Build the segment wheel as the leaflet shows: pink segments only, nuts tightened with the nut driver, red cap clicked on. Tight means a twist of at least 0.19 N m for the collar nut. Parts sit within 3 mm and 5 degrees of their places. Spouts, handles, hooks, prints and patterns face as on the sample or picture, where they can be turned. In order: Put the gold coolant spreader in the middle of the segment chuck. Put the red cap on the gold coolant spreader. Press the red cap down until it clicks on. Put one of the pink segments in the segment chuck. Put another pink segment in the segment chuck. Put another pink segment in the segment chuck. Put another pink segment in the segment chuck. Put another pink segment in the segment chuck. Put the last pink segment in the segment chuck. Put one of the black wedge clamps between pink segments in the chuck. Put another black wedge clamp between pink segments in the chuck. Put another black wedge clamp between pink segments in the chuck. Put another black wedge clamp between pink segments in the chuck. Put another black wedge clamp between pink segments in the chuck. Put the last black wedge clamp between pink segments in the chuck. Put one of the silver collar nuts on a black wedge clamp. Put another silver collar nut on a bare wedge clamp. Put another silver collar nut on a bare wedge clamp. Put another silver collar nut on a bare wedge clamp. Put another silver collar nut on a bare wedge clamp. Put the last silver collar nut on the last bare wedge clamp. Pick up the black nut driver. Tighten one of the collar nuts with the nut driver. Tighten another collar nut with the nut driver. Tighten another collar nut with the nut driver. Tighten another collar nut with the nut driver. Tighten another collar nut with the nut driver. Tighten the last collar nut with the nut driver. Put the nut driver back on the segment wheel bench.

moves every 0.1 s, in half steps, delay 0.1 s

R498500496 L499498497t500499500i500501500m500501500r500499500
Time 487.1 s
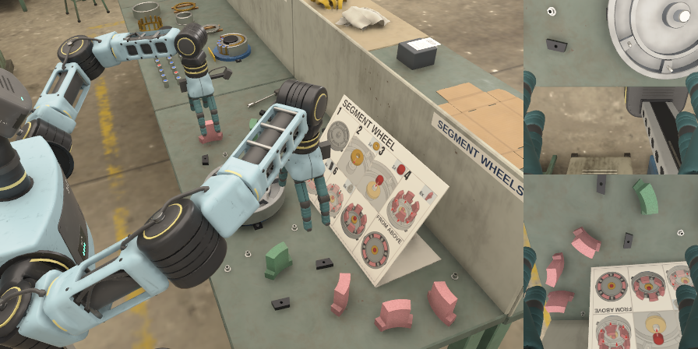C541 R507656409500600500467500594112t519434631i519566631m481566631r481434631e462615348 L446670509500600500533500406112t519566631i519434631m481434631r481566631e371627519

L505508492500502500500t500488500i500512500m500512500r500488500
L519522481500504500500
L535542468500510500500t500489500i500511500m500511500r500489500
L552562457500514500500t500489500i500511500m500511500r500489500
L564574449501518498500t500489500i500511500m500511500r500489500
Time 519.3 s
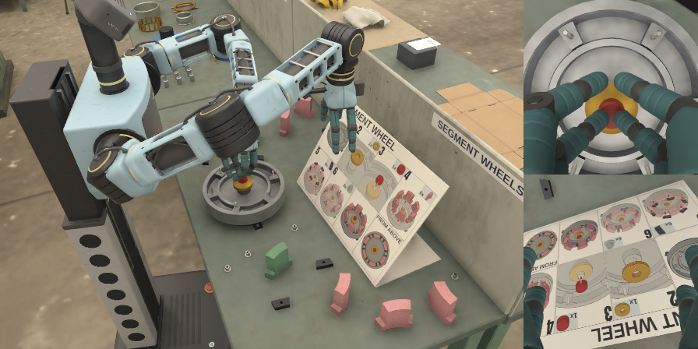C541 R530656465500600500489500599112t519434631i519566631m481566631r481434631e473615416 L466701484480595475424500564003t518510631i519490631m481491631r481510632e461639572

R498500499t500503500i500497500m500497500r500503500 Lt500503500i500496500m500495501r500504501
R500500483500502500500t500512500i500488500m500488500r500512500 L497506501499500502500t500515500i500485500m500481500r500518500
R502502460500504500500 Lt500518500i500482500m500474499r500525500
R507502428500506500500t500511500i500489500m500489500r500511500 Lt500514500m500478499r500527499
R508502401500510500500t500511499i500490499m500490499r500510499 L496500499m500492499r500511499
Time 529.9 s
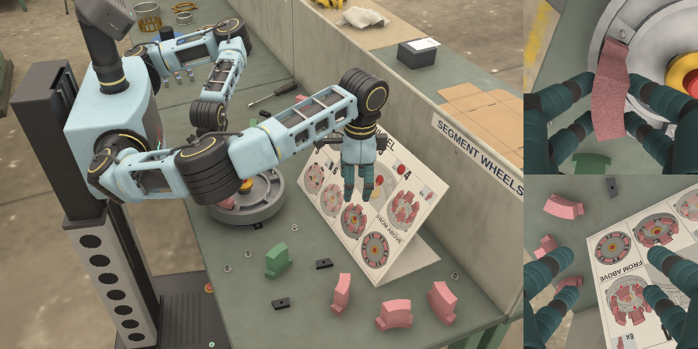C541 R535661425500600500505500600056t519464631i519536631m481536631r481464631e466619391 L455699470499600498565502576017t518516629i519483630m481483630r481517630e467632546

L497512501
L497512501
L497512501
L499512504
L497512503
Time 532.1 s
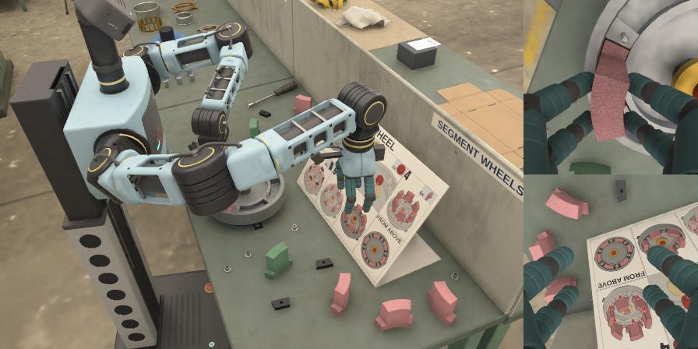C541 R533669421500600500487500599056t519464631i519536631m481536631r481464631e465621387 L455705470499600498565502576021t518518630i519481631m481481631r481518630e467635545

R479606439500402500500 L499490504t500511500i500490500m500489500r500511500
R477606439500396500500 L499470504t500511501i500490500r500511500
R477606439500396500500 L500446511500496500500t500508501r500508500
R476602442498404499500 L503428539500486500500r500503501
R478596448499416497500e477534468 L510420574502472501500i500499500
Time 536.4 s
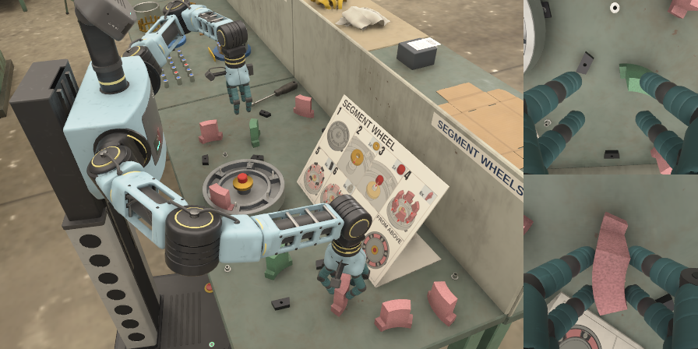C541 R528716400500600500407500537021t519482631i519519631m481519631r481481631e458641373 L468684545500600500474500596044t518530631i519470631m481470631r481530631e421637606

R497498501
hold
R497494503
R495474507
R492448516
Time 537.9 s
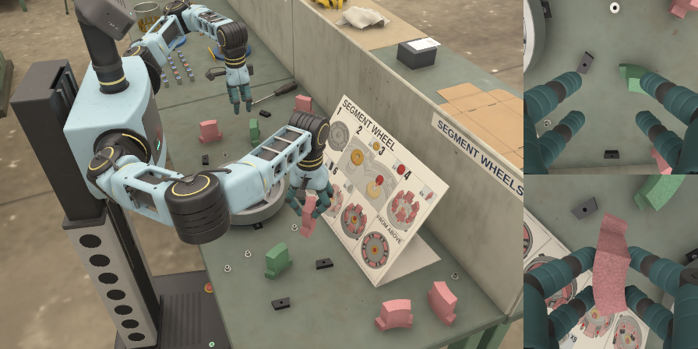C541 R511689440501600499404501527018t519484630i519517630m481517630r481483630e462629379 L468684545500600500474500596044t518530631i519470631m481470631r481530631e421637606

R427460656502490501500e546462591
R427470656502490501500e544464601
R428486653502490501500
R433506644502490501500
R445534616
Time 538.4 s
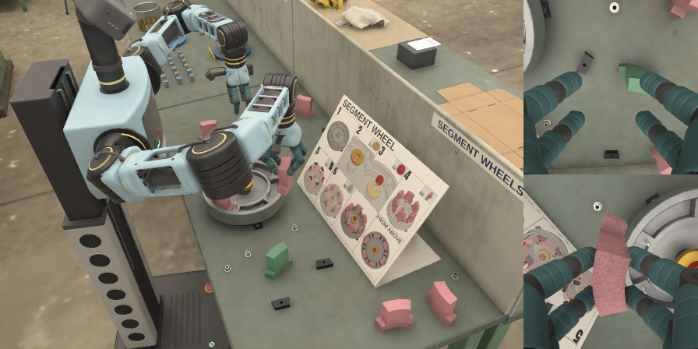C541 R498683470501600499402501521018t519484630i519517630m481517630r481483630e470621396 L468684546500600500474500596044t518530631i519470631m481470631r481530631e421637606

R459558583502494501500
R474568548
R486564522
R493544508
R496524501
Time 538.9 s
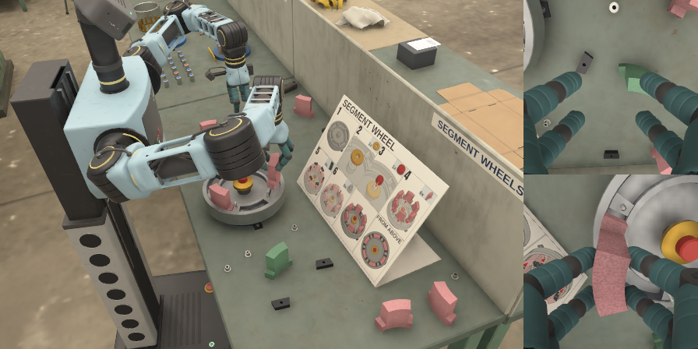C541 R492693483500600499402500518018t519484630i519517630m481517630r481483630e476623410 L468684546500600500474500596044t518530631i519470631m481470631r481530631e421637606

hold
hold
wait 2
R498500499
R498504499
R498508499501500503500
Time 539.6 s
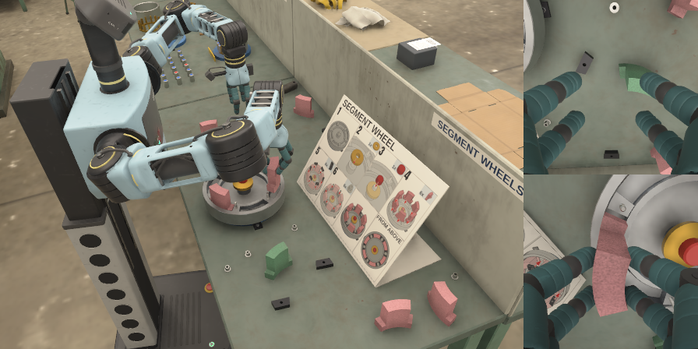C541 R491696483500600500402500518018t519484630i519517630m481517630r481483630e476625410 L468684546500600500474500596044t518530631i519470631m481470631r481530631e421637606

R496510499
R496512499
R496512499
R496512499
R498512499
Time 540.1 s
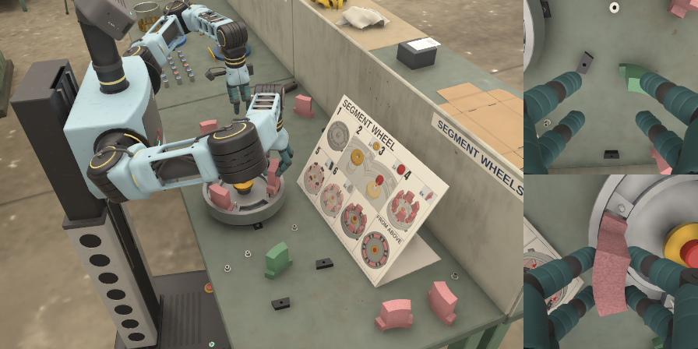C541 R491698484499600500402499518018t519484630i519517630m481517630r481483630e477626410 L468684546500600500474500596044t518530631i519470631m481470631r481530631e421637606

R499512497
R499512497
R499512497
R499512497
R498512499
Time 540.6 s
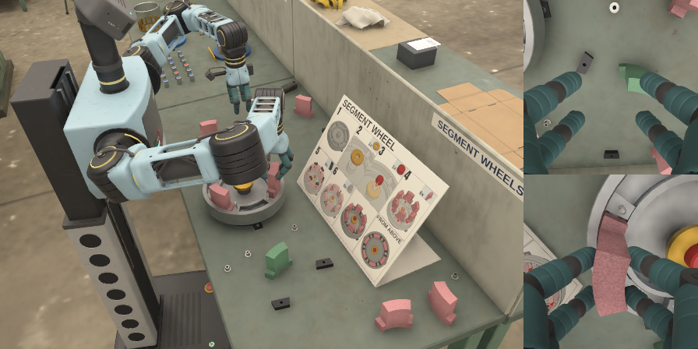C541 R491701484499600500402499518018t519484630i519517630m481517630r481483630e477627410 L468684546500600500474500596044t518530631i519470631m481470631r481530631e421637606

R498512499
R498512499
R497512497t500522489i500463477r500535479
R497512497
R497512497
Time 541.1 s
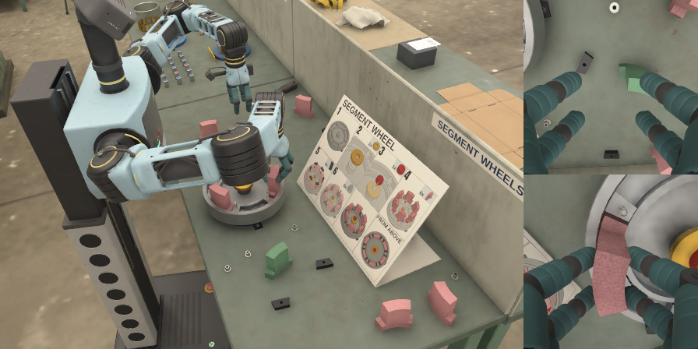C541 R491704484499600500402499518018t519484630i519517630m481517630r481483630e478628411 L468684546500600500474500596044t518530631i519470631m481470631r481530631e421637606

R499510497
hold
hold
R498498499
hold
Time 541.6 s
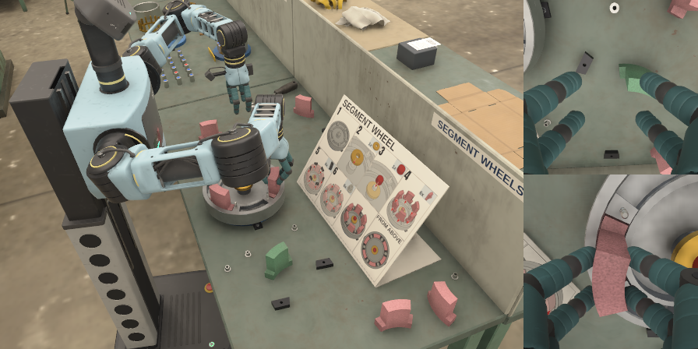C541 R491705484499600500402499518018t519483630i519517630m481517630r481483630e478629411 L467684546500600500474500596044t518530631i519470631m481470631r481530631e421637606

hold
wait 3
R498500499t500512496i500480491m500480492r500519492 L514504516500486500500
Rt500501500i500501500m500500499r500501500 L531508532500468500500
Rt500498500i500502500m500502500r500498500 L551516552500446500500
Rt500496500i500504500m500504500r500496500 L564520565500430500500
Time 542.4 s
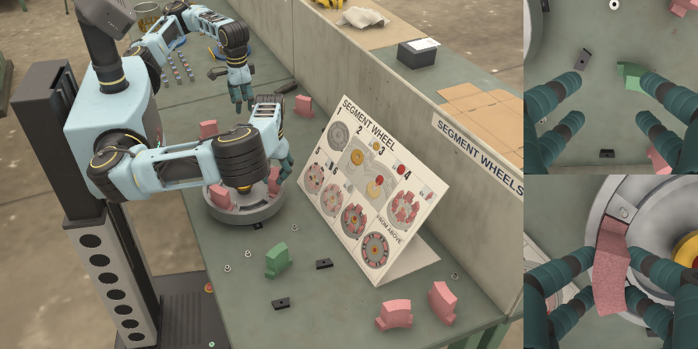C541 R491705484499600500402499518019t519483630i519518630m481518630r481482630e478629411 L469684547500600500468500595044t518530631i519470631m481470631r481530631e421637606

R499498497t500489500i500509500m500510500r500490500 L572522573500416500500
R499490497t500488500i500511500m500511500r500488500 L575524576503406499500
R500466494t500492500i500508500m500508500r500491500 L573524575503400499500
R506442489500504500500t499497500r500496500 L571522574503398499500e517498493
R527420465500512500500t499499501m500501501 L570522572503398499500
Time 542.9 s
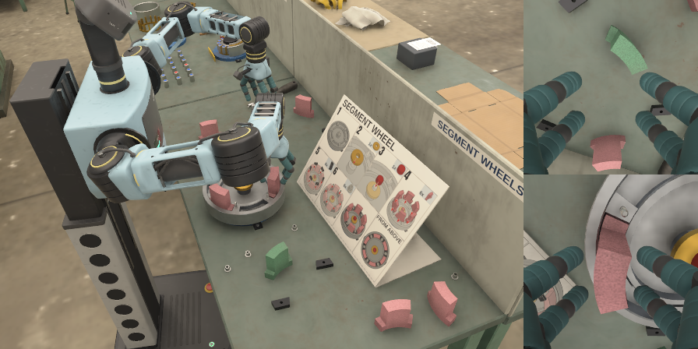C541 R491704484499600500402499518042t519471630i519529631m481529630r481471631e478628411 L483689561499600499423500564044t518530631i519470631m481470631r481530631e422640606

R549410441500522500500 L569522569503398499500
R570412419500530500500t500500501 L567522569503398499500
R577422411498534499500 L567522567503398499500
R571446415498530499500 L569524569501396496500
R560468428498524499500 L570526572501396496500
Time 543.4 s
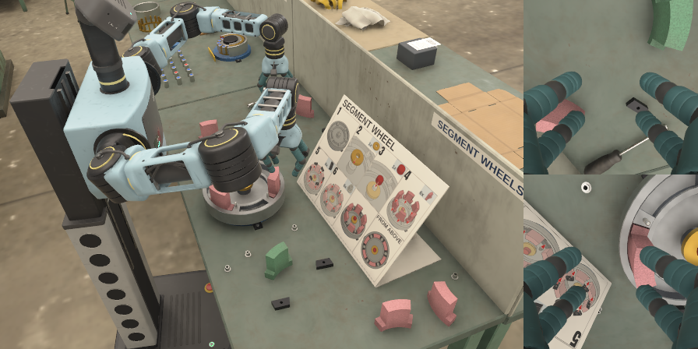C541 R501688473499600501405499531044t518470631i519530631m481530631r481470631e474624402 L497693575498600499400498501044t518530631i519470631m481470631r481530631e427640604

R539486450 L571528574501398498500
L573528575503400499500e553500470
L570530572503408499500
L566530566503418499500
L554530556503434497500
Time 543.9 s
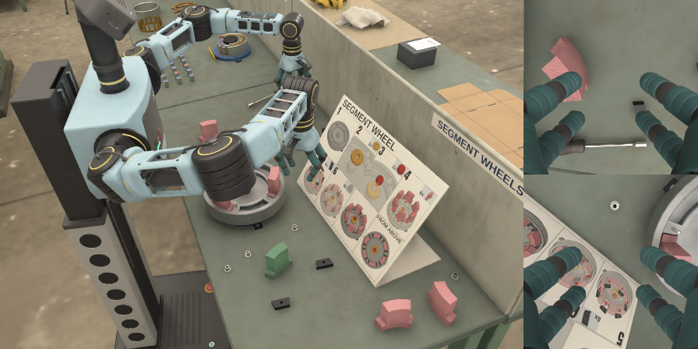C541 R509684464499600500409499541044t518470631i519530631m481530631r481470631e472623397 L511699589499600499421498438044t518530631i519470631m481470631r481530631e435641600

L542530543503450497500
L527520527503468497500
hold
hold
hold
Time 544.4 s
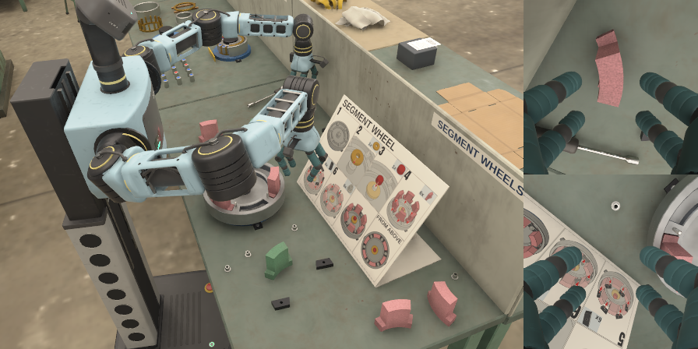C541 R509684464499600500409500541044t518470631i519530631m481530631r481470631e472623397 L519704598499600500446500416044t518530631i519470631m481470631r481530631e443643595

hold
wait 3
L498498495
hold
hold
hold
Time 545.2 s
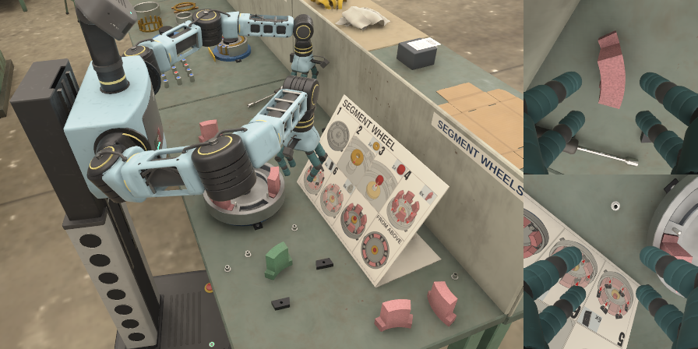C541 R509684464499600500409500541044t518470631i519530631m481530631r481470631e472623397 L520704598500600500446500416044t518530631i519470631m481470631r481530631e443643595

hold
L497510497t500498500i500503500m500503500r500496499
L497522497498502499500t500497500i500505500m500505500r500494499
L499534497t500498500i500502500m500502500r500497499
L499538497t500496499i500505499m500505499r500495499
L499540497t500501500i500499500m500499500r500502500
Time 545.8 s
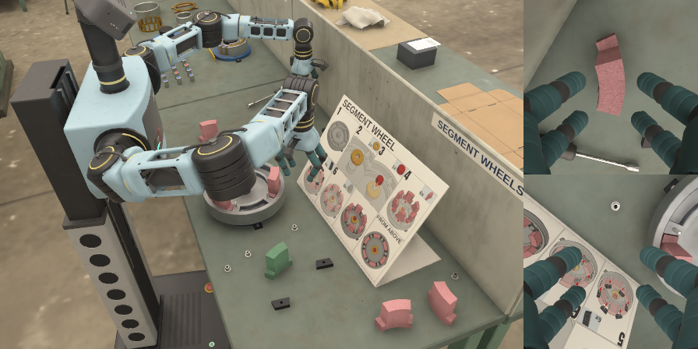C541 R509684464500600500409500541044t518470631i519530631m481530631r481470631e472623397 L520708597500600500446500416038t518528631i519473631m481473631r481526630e443644595

L497538497t500501501
L497530497t500502501r500503501
L496524499
hold
L498506499
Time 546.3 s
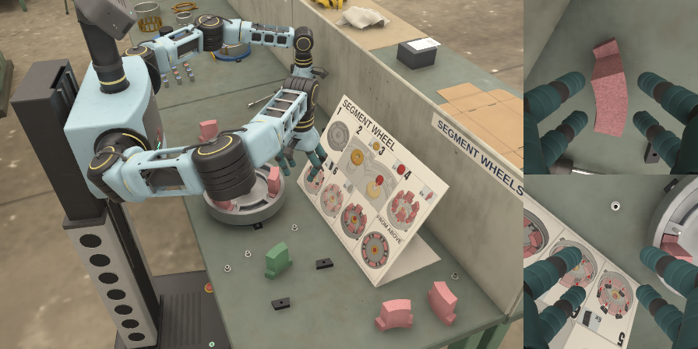C541 R509684464499600500409500541044t518470631i519530631m481530631r481470631e472623397 L520715597500600499446499416040t518528631i519472631m481472631r481528631e444647594

hold
hold
hold
Lt500487500i500511501m500511501r500488500
L497500497
Lt500487500i500512500m500512500r500488500
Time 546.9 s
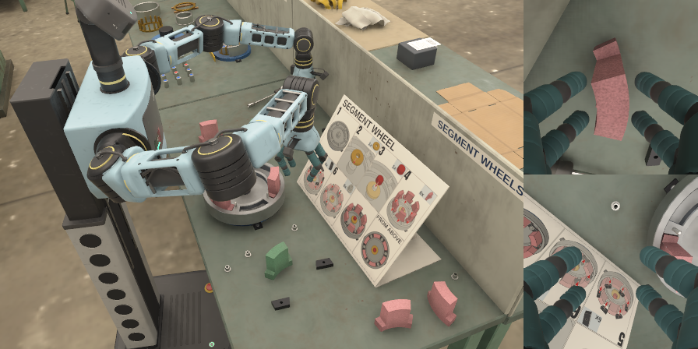C541 R509684464499600500409500541044t518470631i519530631m481530631r481470631e472623397 L520715597500600499446500416030t518523632i519476631m481476631r481523631e444647594

Li500506500m500506500r500494500
Lt500494497i500509497m500508497r500493497
L498500499t500485493i500523490m500523490r500479491
Lt500478488i500534481m500534481r500469482
Lt500479490i500532483m500532483r500470484
Lt500478489i500534481m500534481r500468482
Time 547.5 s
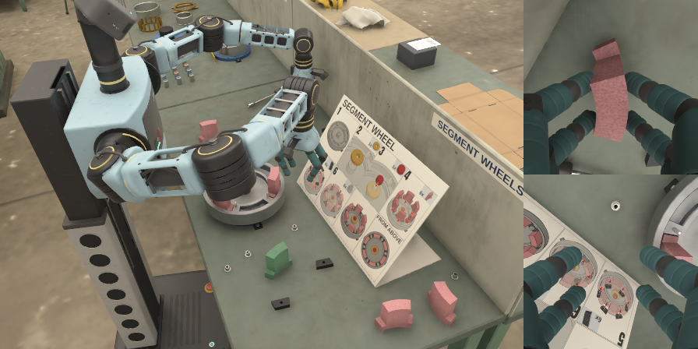C541 R509684464499600500409500541044t518470631i519530631m481530631r481470631e472623397 L520716597500600499446500416018t518516631i519482631m481482631r481517631e444647594

L497494497500502500500t500476488i500537478m500536479r500466480
L492474493500506500500m500537478r500465479
L485450482500514500500
L468428454500530500500e474468520
L451416423500548500500e461460526
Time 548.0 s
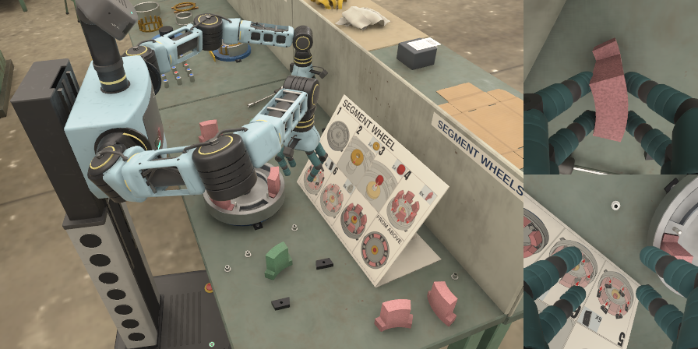C541 R509684464499600500409500541044t518470631i519530631m481530631r481470631e472623397 L519712596500600499442500419018t519516631i519482631m481482631r481516631e443646595

L432416395500568500500
L417418377499582502500
L410426366499594502500
L405432362499600502500
L406438360499606502500
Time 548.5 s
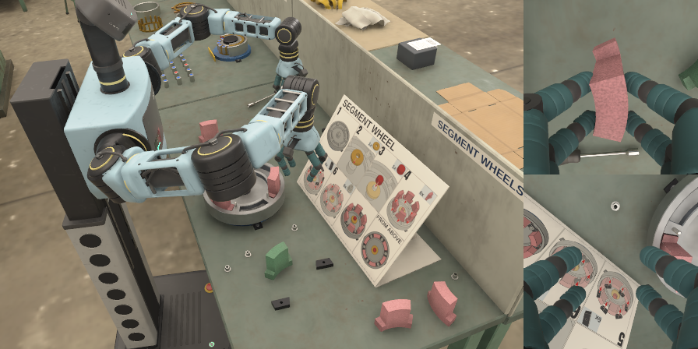C541 R509684464499600500409500541044t518470631i519530631m481530631r481470631e472624397 L506697575500600500411500455018t519516631i519482631m481482631r481516631e434640601

L406442360499608502500e493480502
L406448360499610502500e506478494
L405454362499610502500e517476487
L402460359499610504500e532476477
L403464357499608504500e543474469
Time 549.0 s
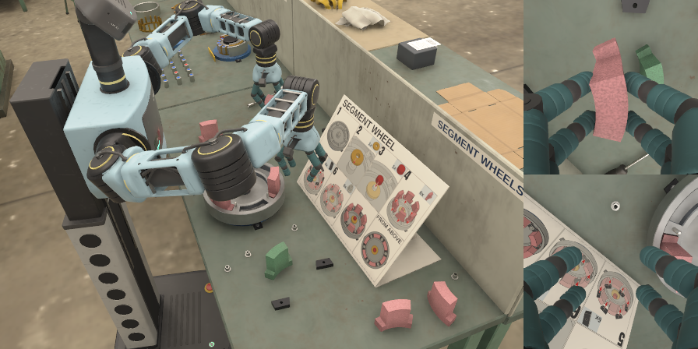C541 R509684464499600500409500541044t518470631i519530631m481530631r481470631e472623397 L488687549501600500403501525018t519516631i519482631m481482631r481516631e432636601

L400470353499606502500e555474458
L400478353499602502500e566472447
L401494356499594502500e574476435
L408512367499584502500e577484428
L426536393499568502500e568498435
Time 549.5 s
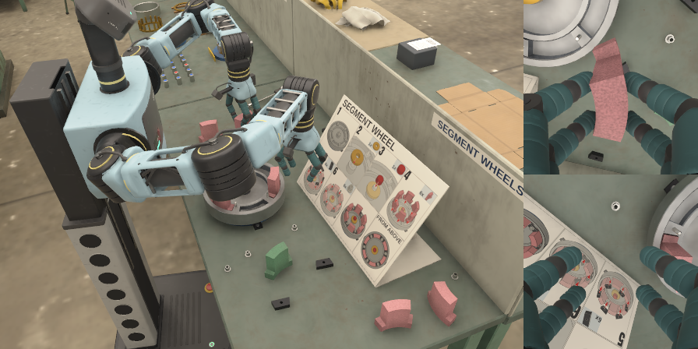C541 R509684464499600500409500541044t518470631i519530631m481530631r481470631e472623397 L470683521500600501441499581018t519516631i519482631m481482631r481516631e442631593

L445556423499552502500e554516449
L466566454497532501500e535524468
L480564478497518501500e520528486
L490544492e508518495
L494524498
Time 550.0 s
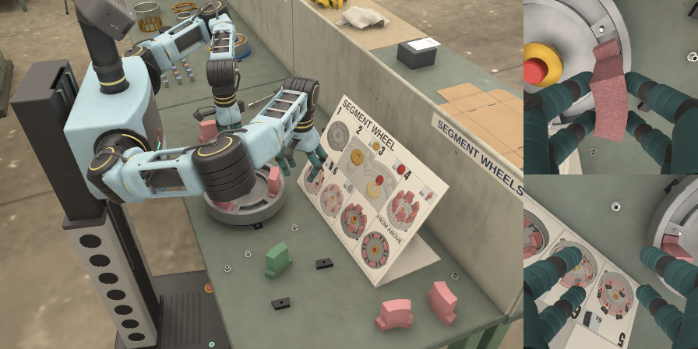C541 R509684464499600500409500541044t518470631i519530631m481530631r481470631e472623397 L462693509500600501466499594018t519516631i519482631m481482631r481516631e452633584

hold
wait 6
L497498501
hold
hold
hold
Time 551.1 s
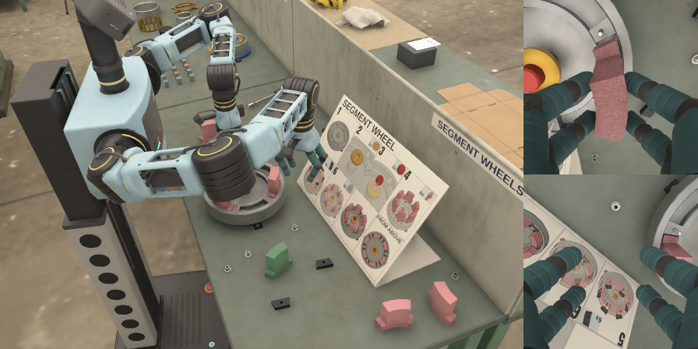C541 R509684464499600500409500541044t518470631i519530631m481530631r481470631e472623397 L461696509500600500466500594018t519516631i519482631m481482631r481516631e452634584

L498500499
L498504499
L497508501
L497510503497500501500
L497512503
L497512503
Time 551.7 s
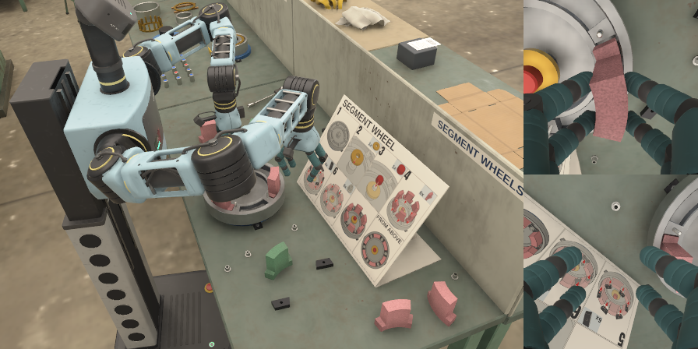C541 R509684464499600500409500541044t518470631i519530631m481530631r481470631e472623397 L461697509499600500466500594018t519516631i519482631m481482631r481516631e452635584

L497514501
L497514501t499477489i501537477m501536478r501466479
L498514499
L498514499
L498514499
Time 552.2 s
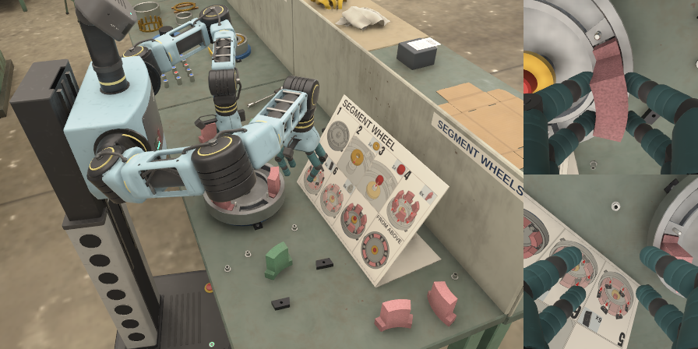C541 R509684464499600500409500541044t518470631i519530631m481530631r481470631e472623397 L461700509499600499466500594018t518516631i519482631m481482631r481516631e452636585

L498514499
L498514499
L497514501
L497514501
L497514501
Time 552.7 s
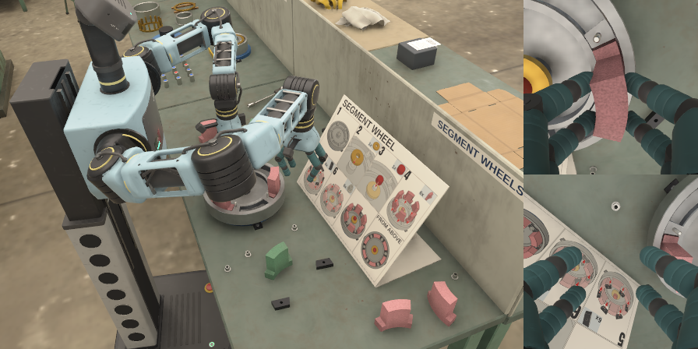C541 R509684464499600500409500541044t518470631i519530631m481530631r481470631e472623397 L461703509499600499466500594018t518516631i519482631m481482631r481516631e452638585

L498512499
hold
L498498499t500476488i501538476m501537477r501465478
hold
hold
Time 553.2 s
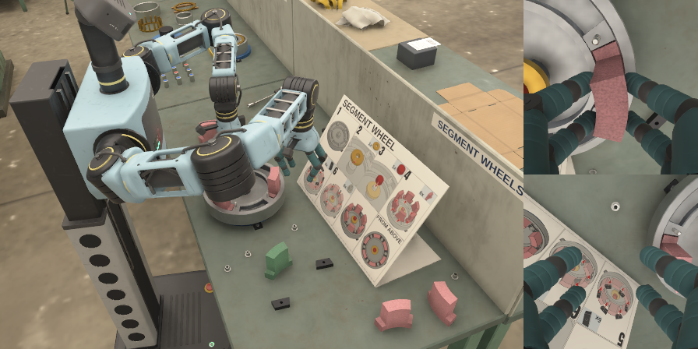C541 R509684464500600500409500541044t518470631i519530631m481530631r481470631e472623397 L461705509499600499467500594017t518516631i519482631m481482631r481516631e453639585

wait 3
Lt500479491i501533481m501533482r501469483
L498502499t500491497i500515495m500515495r500486495
L498500499t500501500i500499500m500499500r500501500
Lt500503500i500497500m500497500r500503500
L498498499t500504500i500496500m500496500r500504500
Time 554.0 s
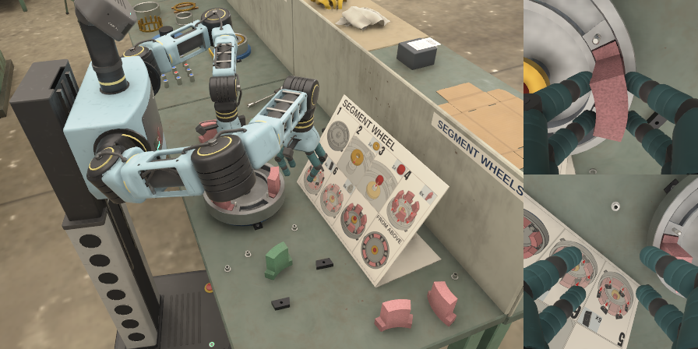C541 R509684464500600500409500541044t518470631i519530631m481530631r481470631e472623397 L461705509499600499466500594021t519517631i519480632m481481631r481518631e453639585

L497490501t500513500i500489500m500488500r500512500
L497470501i500489500m500488500r500512500
L499448504500504500500t500508500i500493500m500493500r500509500
L501436520500518500500
L507438541500536500500r500501500
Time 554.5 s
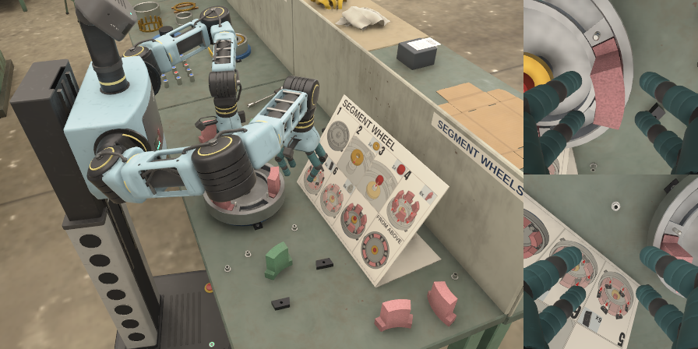C541 R509684464499600500409500541044t518470631i519530631m481530631r481470631e472624397 L461700510499600499467501595044t519530631i519470632m481469631r481530631e452637585

L515458571501558498500
L521480597501576498500
L525504613501590498500
L525520620503596499500
L523532614503592499500e409526559
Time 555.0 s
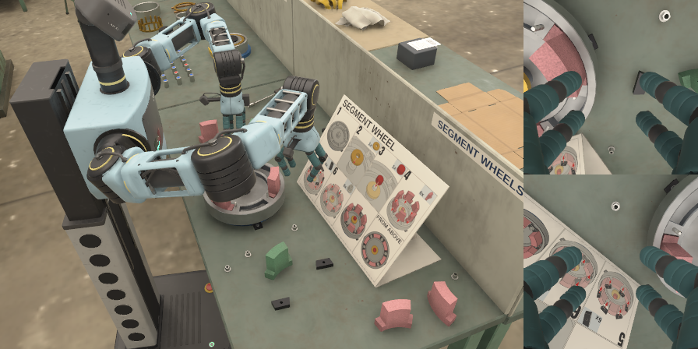C541 R509684464499600500409500541044t518470631i519530631m481530631r481470631e472624397 L465694525500600499511501599044t519530631i519470632m481469631r481530631e441638596

L520540603503582499500
L517542583503566499500
L511542564503550499500
L507532539503530499500
L503518520503516499500
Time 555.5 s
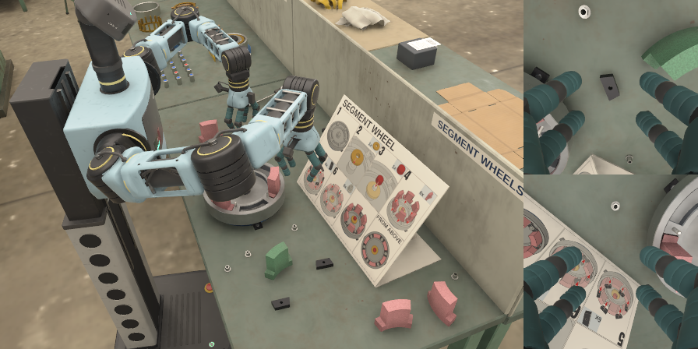C541 R509684464499600500409500541044t518470631i519530631m481530631r481470631e472624397 L469702542500600499556501583044t519530631i519470632m481469631r481530631e425643605

hold
hold
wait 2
R498498499
R498490499e501492503 L498492499e502492501
R498476499e501478503 L498478499e500476500
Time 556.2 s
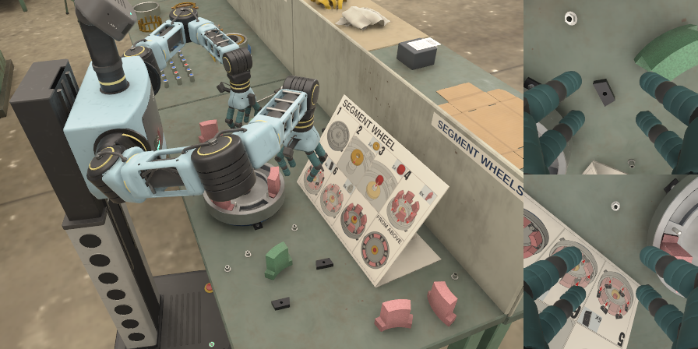C541 R509684464499600500409500541044t518470631i519530631m481530631r481470631e472624397 L469703544500600500559500580044t519530631i519470632m481469631r481530631e424644605

R498458499e502462501 L498458499e500460500
R496442499e500448500 L496442499e500446500
R497432497e499440502 L496430499e503440499
R497434497e499440502 L498432499e503440499
R499438497e501444503 L498438499e503442499
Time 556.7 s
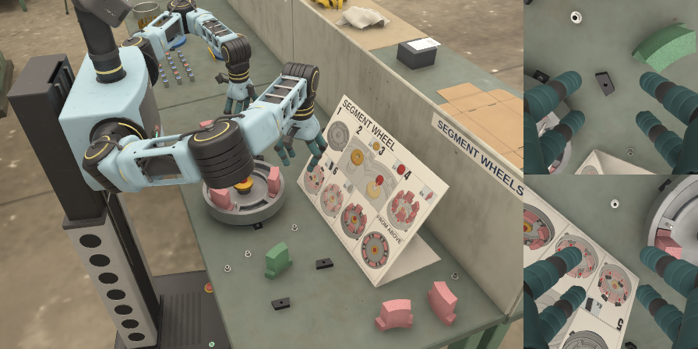C541 R509674464500600500409500541044t518470631i519530631m481530631r481470631e472616397 L469694544500600500559500581044t519530631i519470632m481469631r481530631e423636606

R498440499e501444503 L498440499e503444499
R498444499e501446503 L499444497e503444499
R498448499e501448503 L499446497e503448499
R498450499e501450503 L498448499e503448499
R498448499e502450501 L498448499e503450499
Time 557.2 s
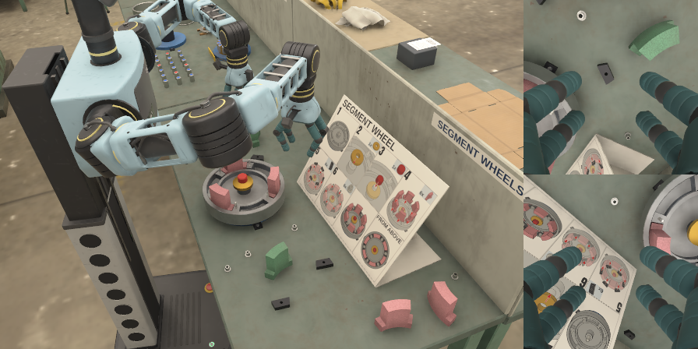C541 R509663464499600500409500541044t518470631i519530631m481530631r481470631e471605397 L469683544500600500559500581044t519530631i519470632m481469631r481530631e424625605

R498454499e504450501 L498454499e503448499
R496468499e504462501 L498468499e503460499
hold
hold
hold
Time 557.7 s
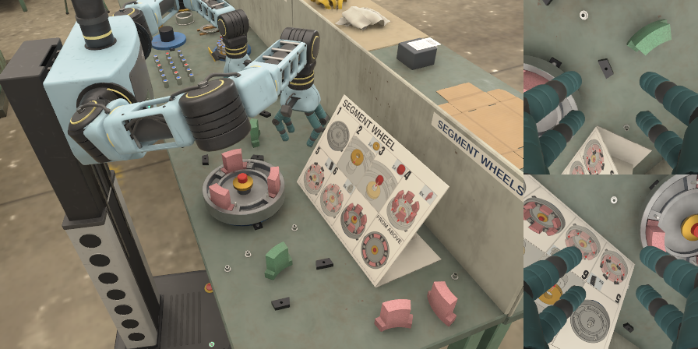C541 R509657464499600500409500541044t518470631i519530631m481530631r481470631e472597397 L469676544500600500559500581044t519530631i519470632m481469631r481530631e424617606

R499498497
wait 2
B500499502
B500493510
B501484524
B501473540
